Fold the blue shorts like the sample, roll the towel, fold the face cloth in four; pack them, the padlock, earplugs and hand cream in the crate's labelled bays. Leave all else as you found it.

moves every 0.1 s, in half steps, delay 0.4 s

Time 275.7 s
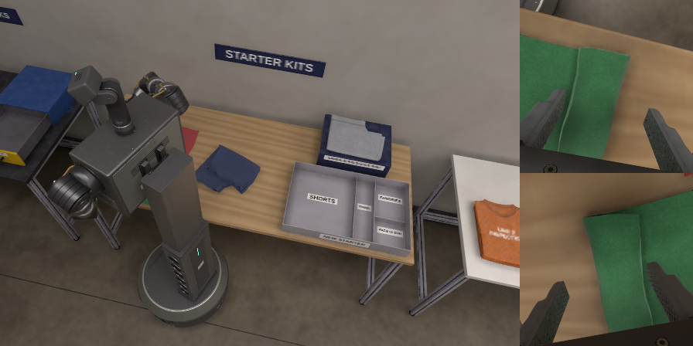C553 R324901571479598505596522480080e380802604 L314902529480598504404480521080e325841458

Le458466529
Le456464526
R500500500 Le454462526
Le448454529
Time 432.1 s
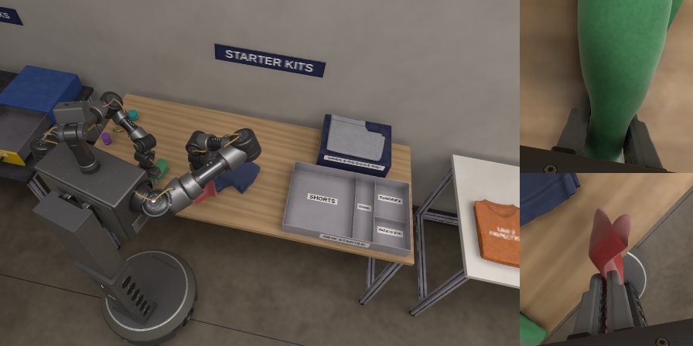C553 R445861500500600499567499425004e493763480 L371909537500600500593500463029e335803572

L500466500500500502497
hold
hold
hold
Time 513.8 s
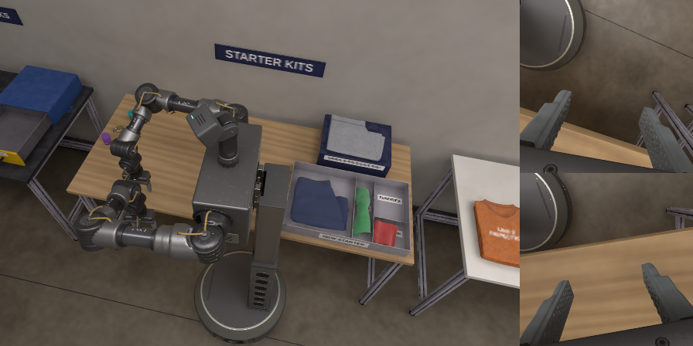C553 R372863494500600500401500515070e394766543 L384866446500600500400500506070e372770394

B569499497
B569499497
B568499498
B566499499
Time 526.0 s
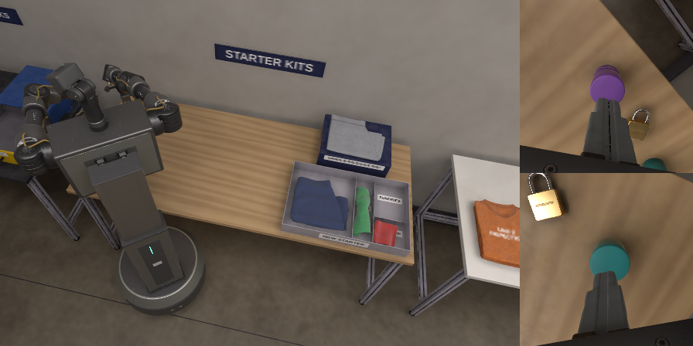C553 R323889654500600500464500593000e357799602 L296886605500600500464500593000e265787560

R502500500
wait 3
R502498500500500500540 L500500500500500500540
R502498500500500502540 L500500500500500500540
R502500502502500502540 L498500500500500500540
R504500503500500500540 L498500500500500500540
R504500503500500500540 L498500500500500500540
R502498500500500500538 L498500500500500500528
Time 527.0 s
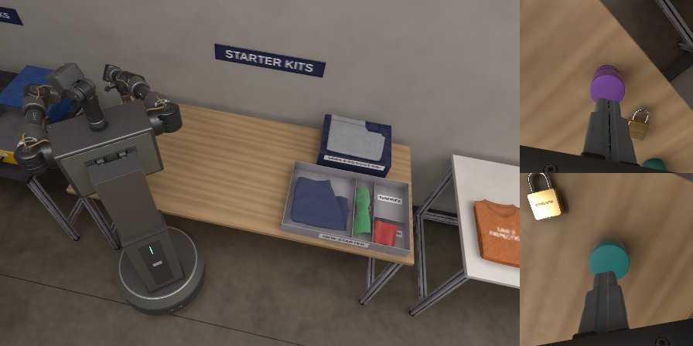C553 R323888654500600500464500593002e358798603 L296886605500600500464500593004e265787560

hold
hold
hold
hold
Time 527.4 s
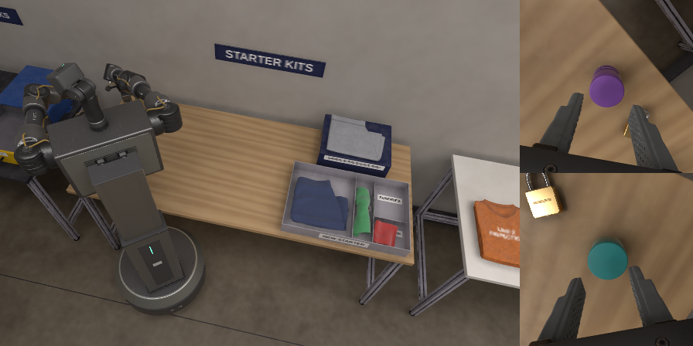C553 R324888654499600500464500593059e358798603 L295886605500600500464500593061e265787560

hold
R500504500 L500504500
R500516500e500516500 L500516500e502516500
R500532500e500532500 L500532500e502532500
R500548500e498548498 L500548500e502546500
R500554502e497554494 L500554500e502550500
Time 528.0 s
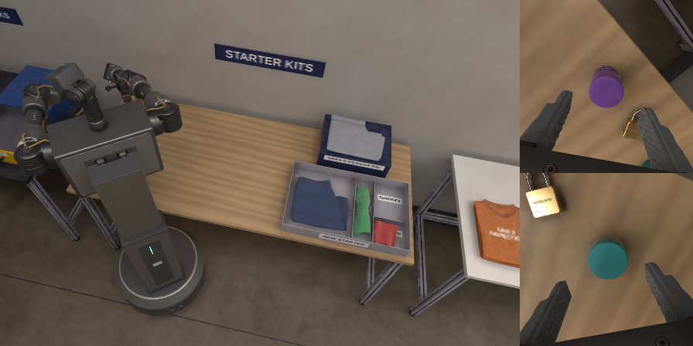C553 R324888654500600500464500593076e358798603 L295886605500600500464500593068e265787560

R498546500e499546496 L500546500e502544500
R498538500e500540500 L500538500e500538500
R500540500e500542502 L500538500e500542500
R502544500e500544500 L500542500e500546500
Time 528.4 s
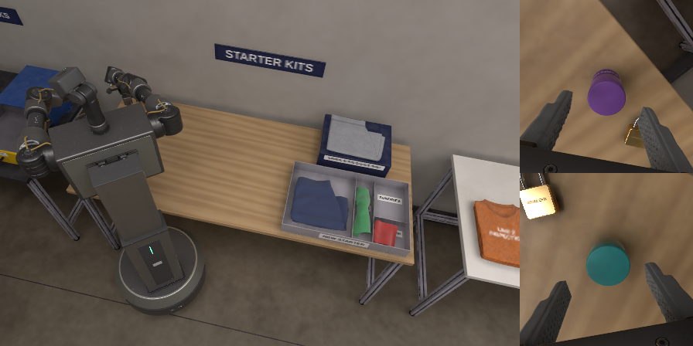C553 R324896654500600500464500593076e358807602 L295894605500600500464500593068e266795560

R500540500e500540500 L500540500e500540500
R500532500e502534502 L500534500e500534500
R500520500e503522506 L500520498e498526500
R500506500e505508505 L500506500
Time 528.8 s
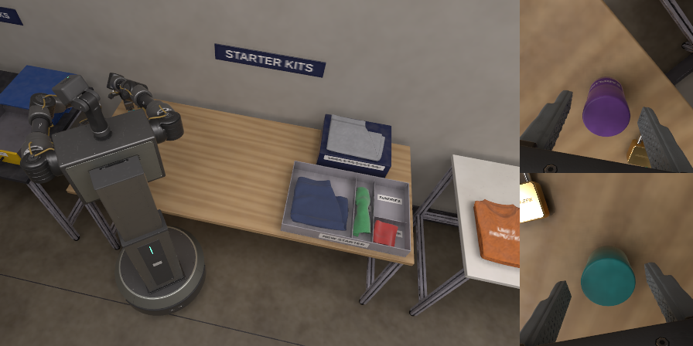C553 R324904654500600500464500593076e358813602 L295902605500600500464500593068e266802560

hold
hold
hold
hold
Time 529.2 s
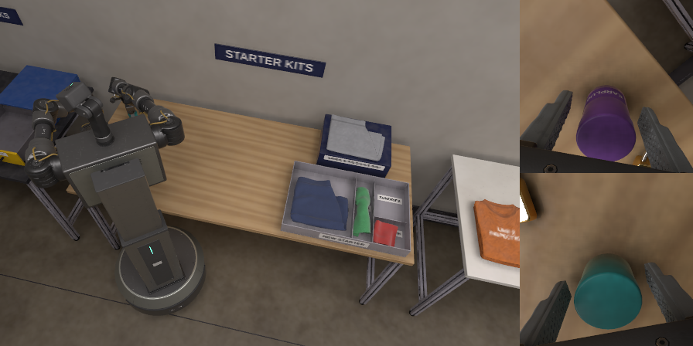C553 R324911655500600500464500593076e358820603 L295908605500600500464500593068e265809560

R500502500500500500495 L500500500500500500495
hold
R500500498500500500495
R500498500500500500495 L500500500500500500495
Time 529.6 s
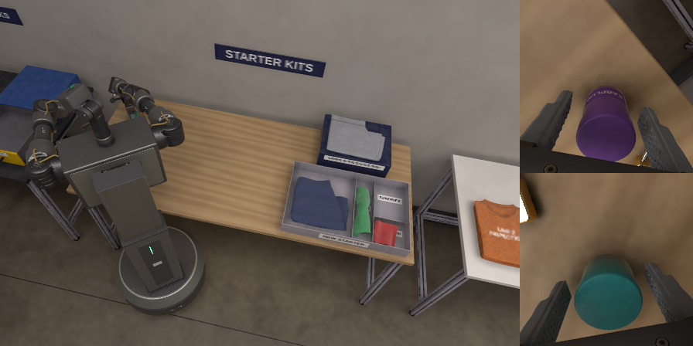C553 R324910655500600500464500593076e358820603 L295908605500600500464500593068e265809560

R500498500500500500495
R500500500500500500495 L500500500500500500495
R500500500500500500495
R500500500500500500495 L500500498500500500495
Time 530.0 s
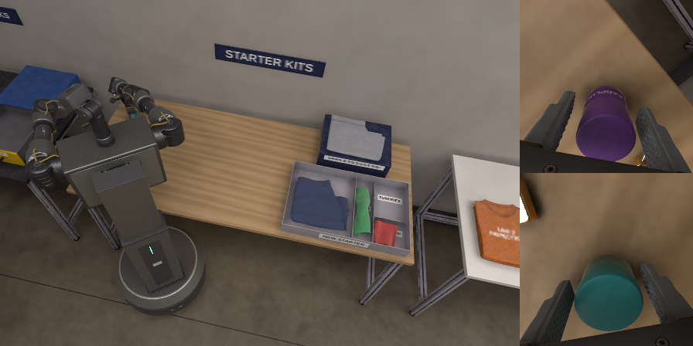C553 R324911654500600500464500593066e358820603 L295908605500600500464500593059e265809560

R500500498500500500495
R500500498500500500495 L500500500500500500495
R500500500500500500495
L500500500500500500495
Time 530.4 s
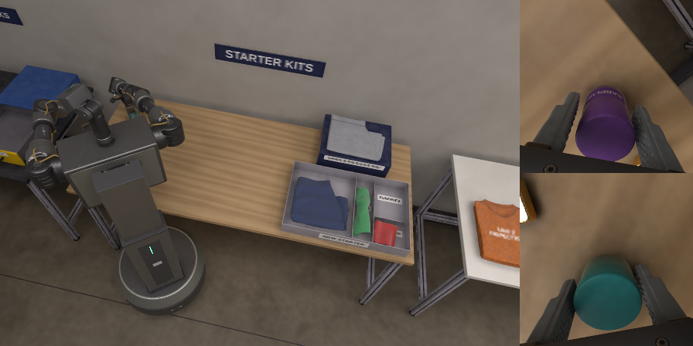C553 R324910655500600500464500593056e358820603 L295908605500600500464500593049e265809560

R500500500500500500495
hold
hold
hold
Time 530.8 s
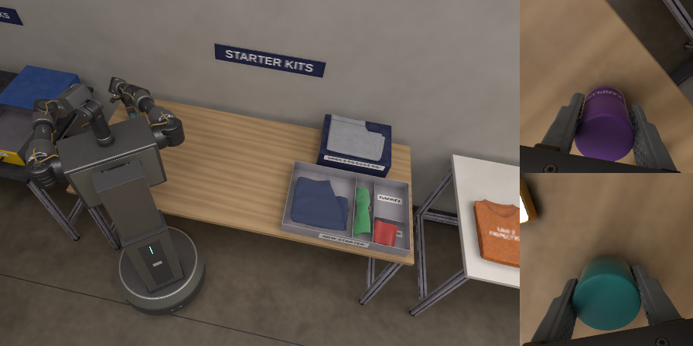C553 R324910655500600500464500593053e358820603 L295908605500600500464500593045e265809560

R503468494 L500474498
R506436487 L500450498
R505414478 L501434496
R506420467 L499438490
R506426458 L494442483
R505438450 L487450476
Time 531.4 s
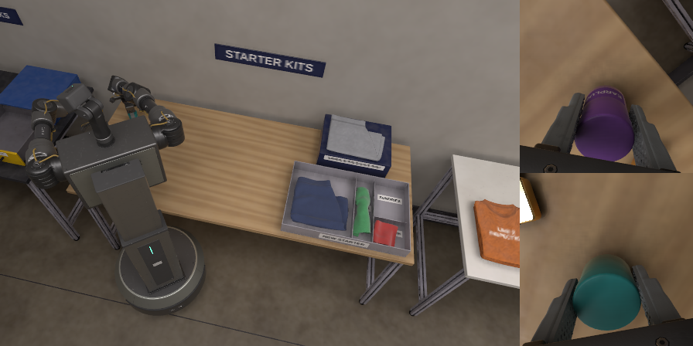C553 R324907654500600500464500593053e359818604 L295905605500600500464500593045e265808560

R502448442 L484454472500502500500
R503454434e537452513 L480458465e462462481
R504460424e531456510 L479462459e459464476
R503468416e524458505 L478464455e465458477
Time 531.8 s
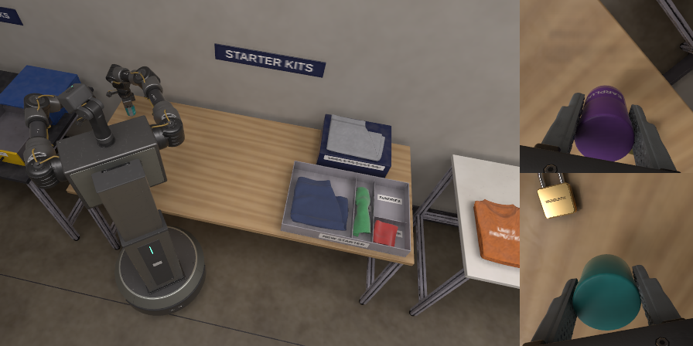C553 R325890646499600501464499593053e374800615 L294892602500600500464500593045e259798558

R504474410e516462502 L475468448e461454473
R502476407e508466499 L471470446e458458468
R503480404e499464494 L469472441
R504484398498500498500e489468490 L468472441
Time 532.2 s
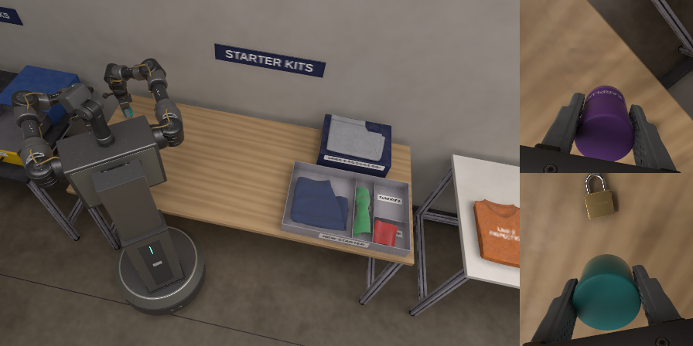C553 R326882631499600501464499593053e381791617 L290884594500600501464499593045e250791554

R504484396 L468474439
R503488402 L469478441
R503492436 L479486461
R501498474
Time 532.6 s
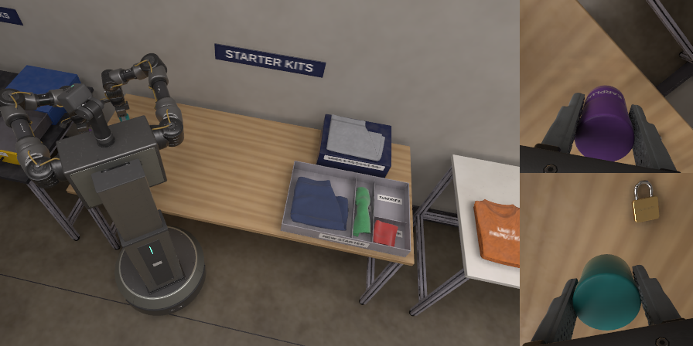C553 R327878612500600501464499593053e382784616 L284878582500600501464499593045e241783546

R500500498
hold
hold
hold
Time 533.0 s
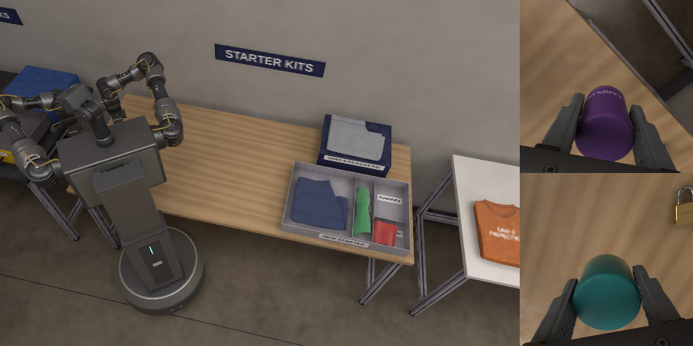C553 R327876598500600501464500593053e380783615 L279875574500600501464499593045e235781541

hold
R498500498
hold
hold
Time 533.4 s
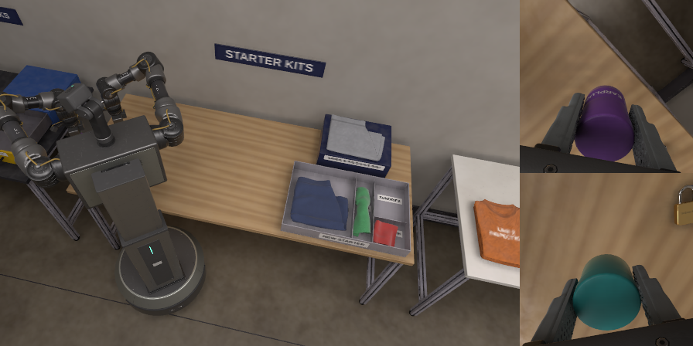C553 R327876598500600500464500593053e380783615 L279875574500600500464500593045e235781541

hold
hold
B500500498
B499500493
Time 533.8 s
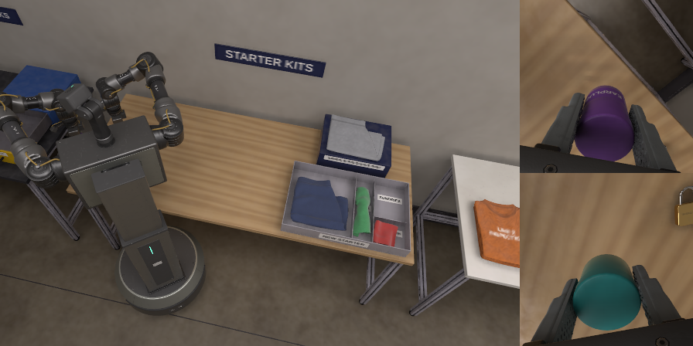C553 R327876598500600500464500593053e379783615 L279875574500600500464500593045e235781541

B498500486
R502498500 B496500477
B495500469
R504498499 L504498501 B494500461
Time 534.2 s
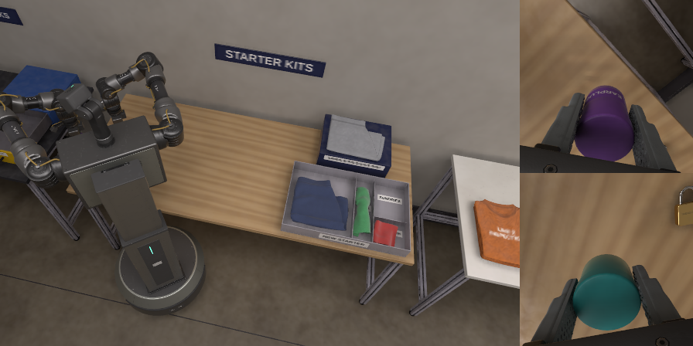C553 R327876598500600500464500593053e379783615 L280875574500600500465500594045e235781541

B493500455
R502500500 B491500448
B490500442
B490501435
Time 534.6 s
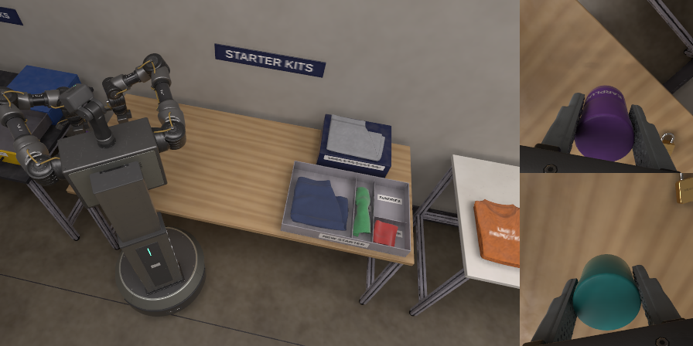C553 R338876599500600500472500596053e392783611 L288875579500600500473500596045e241781550

R502498498 L502498498 B489501430
B488501425
B487501422
R502498498 B487501418
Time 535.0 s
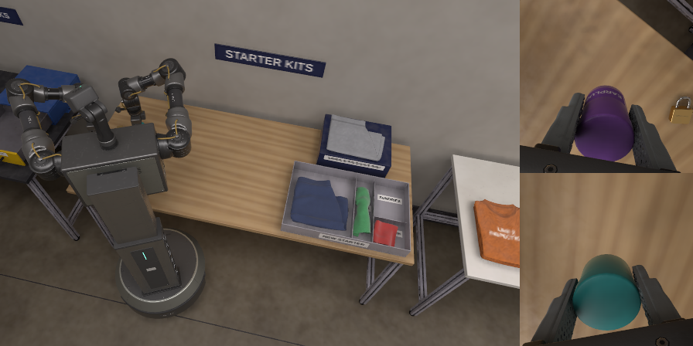C553 R358876598500600500488500599053e413783602 L306875587500600500488500599045e255781565

B486501415
L502500498 B486501414
B485501412
B486501411
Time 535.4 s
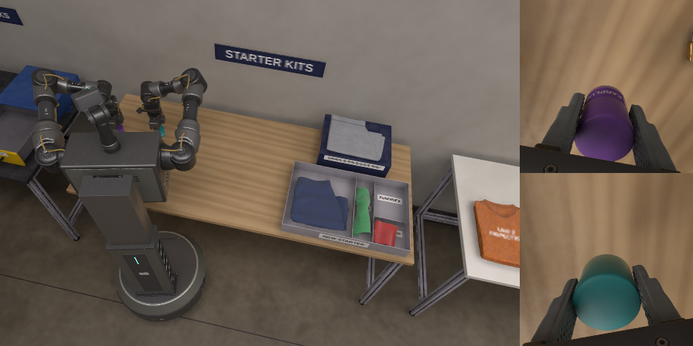C553 R381876592500600500507500600053e433783588 L329875591500600500508500600045e271781578

B486501410
B486501411
B485501413
B486501415
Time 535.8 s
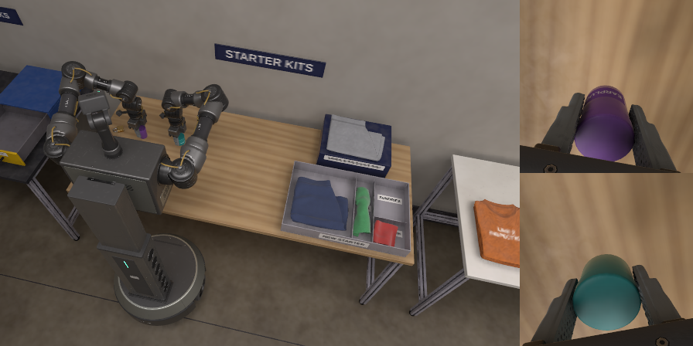C553 R413876577500600500534500594053e464783555 L362875590500600500535500594045e306781594

B487501418
L498498500 B488501422
B488501426
B489501431
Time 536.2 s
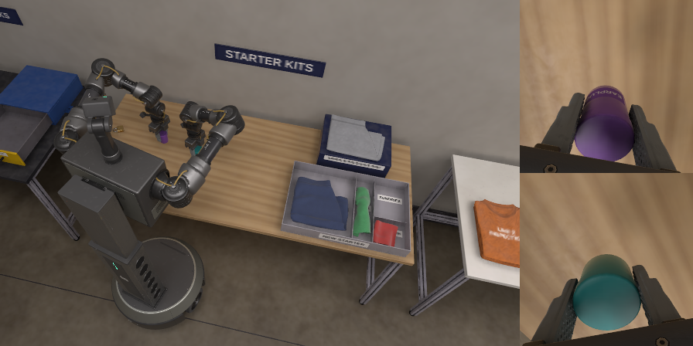C553 R436876556500600500557500582053e480783522 L390875582500600500557500582045e337781599

B489501436
B490501443
R498500502 B491501449
L498500502 B493500456
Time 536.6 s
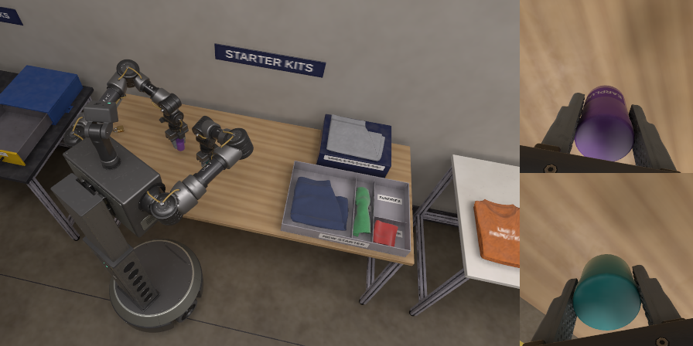C553 R450876537500600500571500570053e486783499 L409875571500600500571500570045e358781599

B494500464
B496500471
R498498502 L498500502 B497500478
B498500486
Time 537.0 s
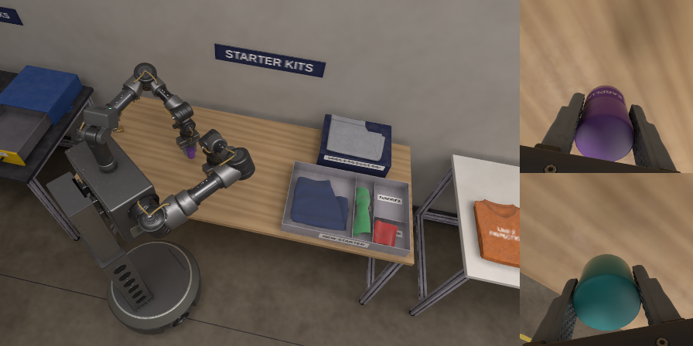C553 R459876517500600500582500557053e488783470 L425875557500600500582500557045e382781593

L498500502 B499500493
R500500502 B501500494
B503500486
B505500474
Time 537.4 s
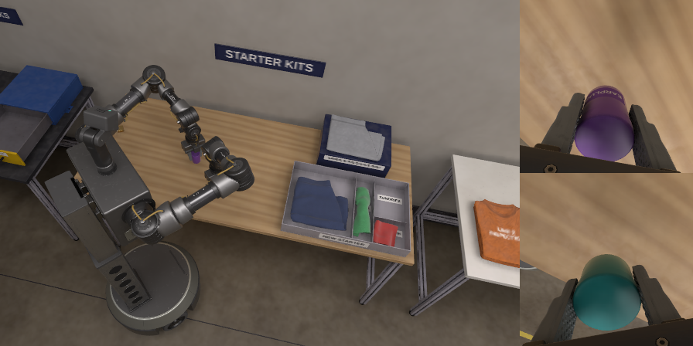C553 R462876509500600500586500551053e488783460 L430875552500600500586500551045e390781590

L504500497 B507500463
B509500453
R503500496 B510500443
B512500435
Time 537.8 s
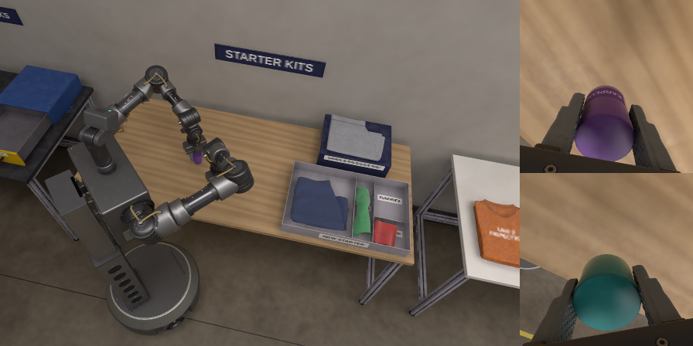C553 R464876506500600499588500548053e488783456 L434875550501600500588500548045e396781589

R500498498 B513499429
L500498498 B515499423
B515499419
R501500496 B516499417
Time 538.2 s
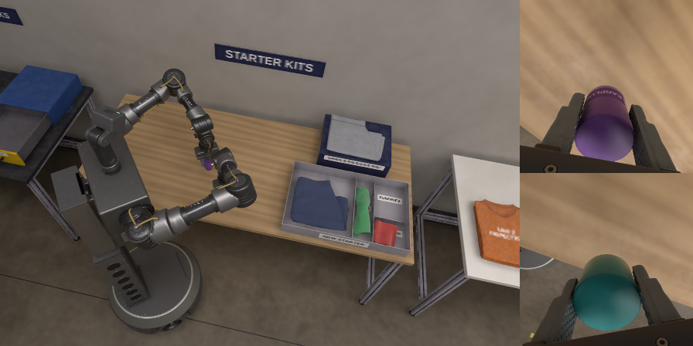C553 R474876490500600500594500534053e490783437 L452875538500600500594500533045e419781583

L500500498 B516499415
B516499415
B516499417
B515499420
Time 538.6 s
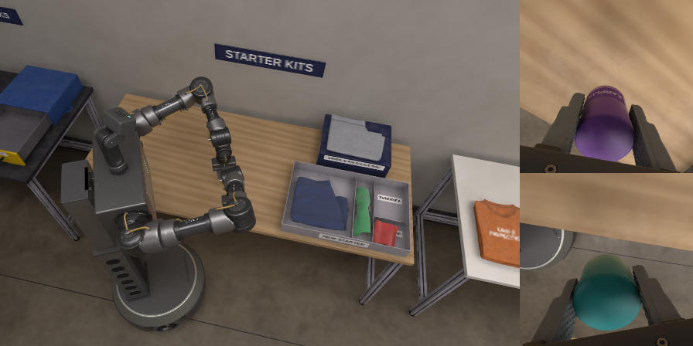C553 R485876466500600500599500512053e488783410 L473875517500600500599500512045e452781569

B514499425
R498498502 B513499431
L498498502 B512499440
B510500449
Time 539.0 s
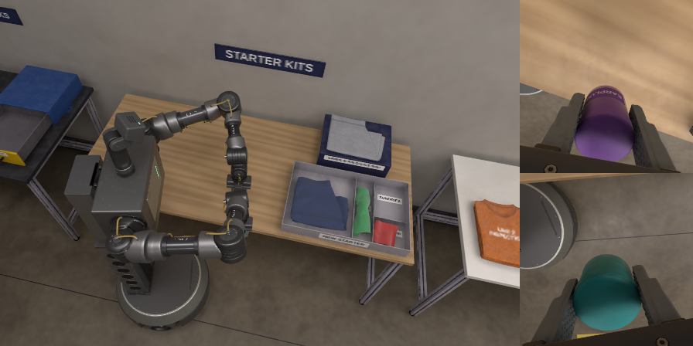C553 R489876441500600500600500491053e483783389 L489875494500600500600500491045e475781552

B508500459
B506500468
R499498504 L497498504 B504500479
hold
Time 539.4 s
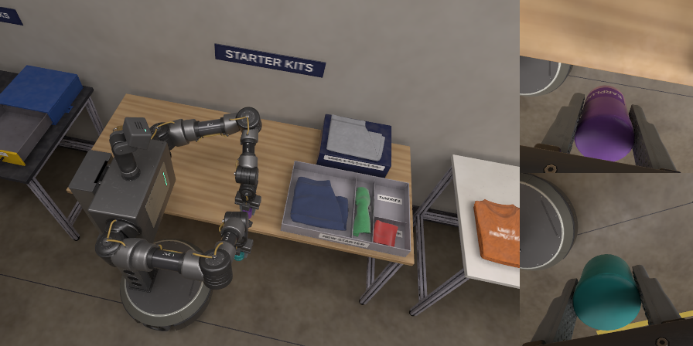C553 R488876419500600500596500472053e472783368 L498875471500600500596500472045e497781529

L499500504 B503500499
L499500504 B508500501
R502500502 B516500500
B523500500
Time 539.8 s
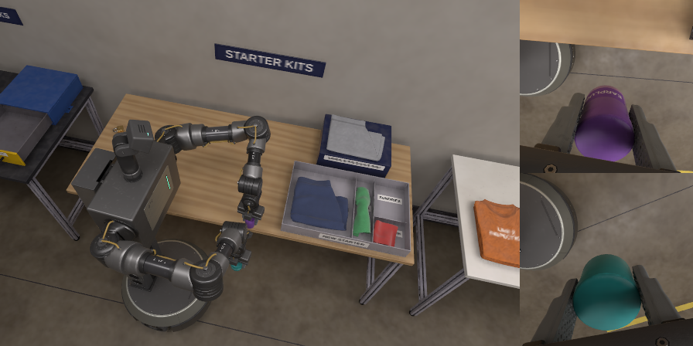C553 R487876409500600500594500465053e465783359 L501875460500600500593500464045e506781516

B530500500
B536500499
B542500499
B547500499
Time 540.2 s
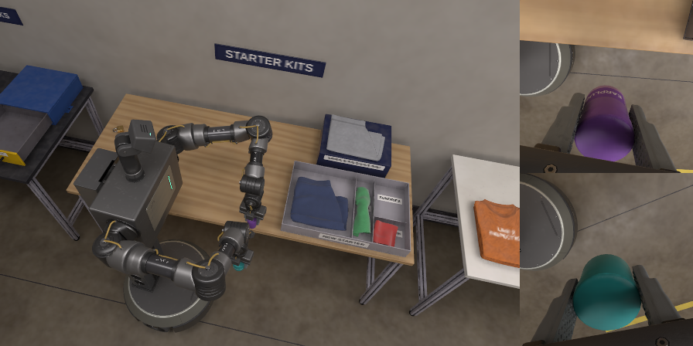C553 R492876409500600500594500465053e470783358 L506875460501600500593499464045e511781515

B553500499
B559500499
B562500499
B567500500
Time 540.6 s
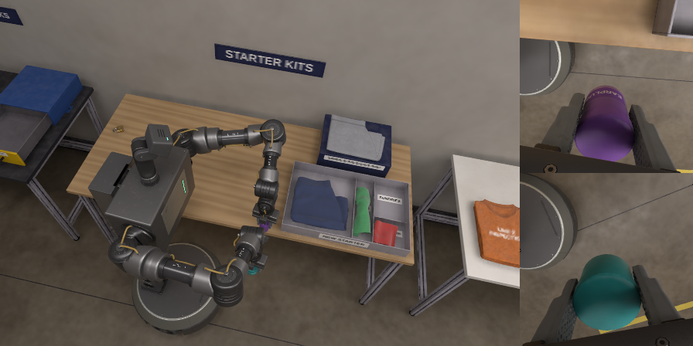C553 R506876405500600500594500465053e481783354 L519875456500600500593500464045e522781512

B570500500
B572500500
B574500499
B575500499
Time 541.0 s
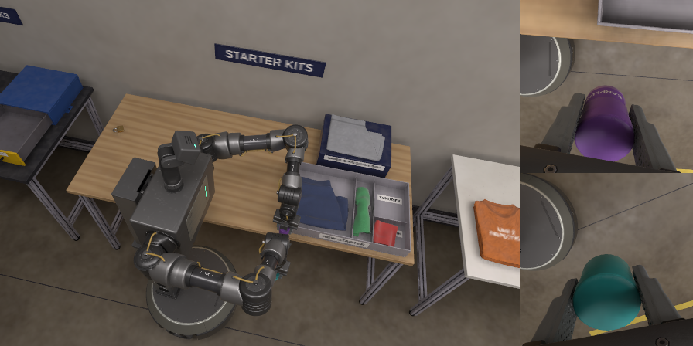C553 R532876397500600500593500464053e510783346 L546875448500600500593500464045e551781503

B576500499
B577500499
B575500499
B574500500
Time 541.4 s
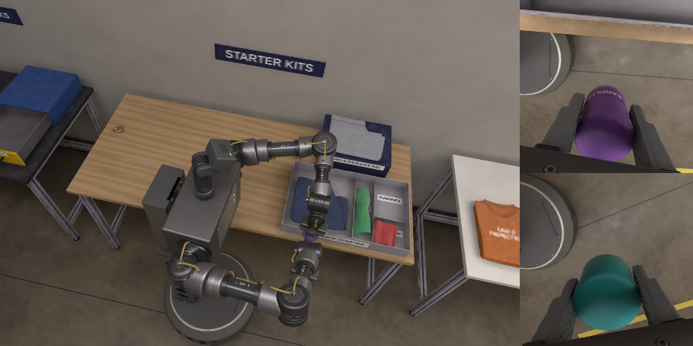C553 R561876388500600500593500464053e539783338 L575875439500600500593500464045e580781495

B572500500
B569500499
B565500499
B563500500
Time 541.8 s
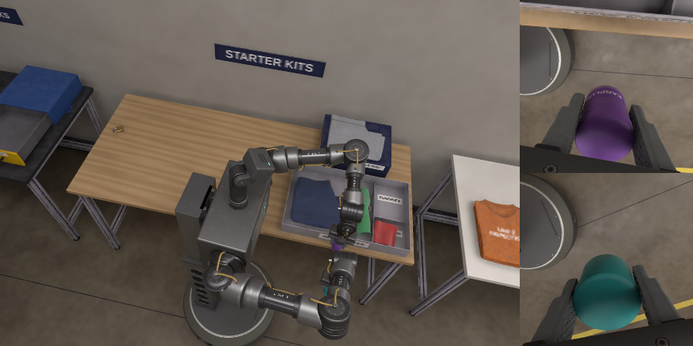C553 R591876380500600500593500464053e569783329 L605875431500600500593500464045e610781486

B558500500
B553500499
B548500499
B542500500
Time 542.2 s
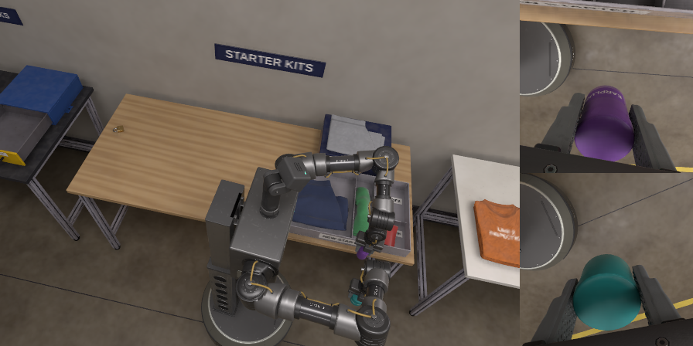C553 R618876372500600500593500464053e595783321 L632875423500600500593500464045e637781478

B536500500
B529500500
B522500500
B515500500
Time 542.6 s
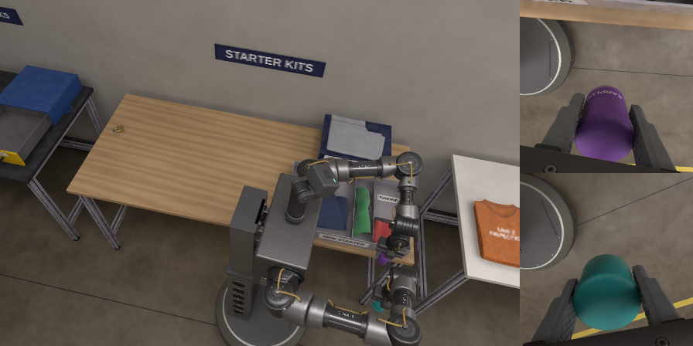C553 R637876366499600500593500464053e614783316 L651875417500600500593500464045e656781473

B508500500
B504500502
B504500509
B507500519
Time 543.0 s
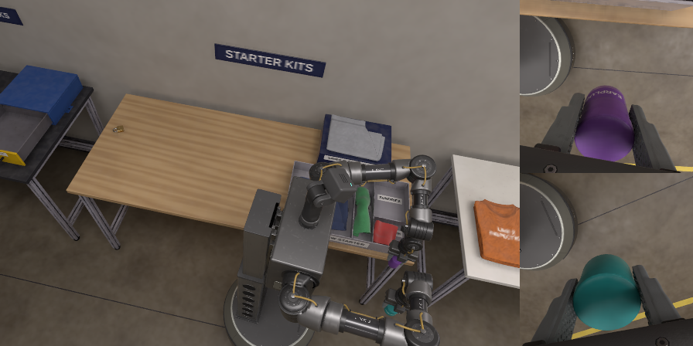C553 R646876364499600500593501464053e622783313 L660875415500600500593500464045e664781470

B510500530
L504502503 B514500539
L503502504 B518501548
R501500504 B521501557
